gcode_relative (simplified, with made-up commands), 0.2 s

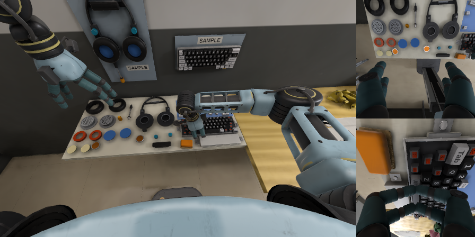R 405 -134 37, -1 -36 -93, 100 -1 0, 0, tips 19 -6 109, 19 7 109, -19 5 109, -19 -7 109. L 396 240 302, 0 0 -100, 0 -100 0, 112, tips 19 66 131, 19 -66 131, -19 -66 131, -19 66 131. Camera 126 -5 558, 57 -5 -82, -8 -100 0

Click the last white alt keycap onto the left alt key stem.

T1 G91 G1 X-0.2 Y-0.8 Z-8.6
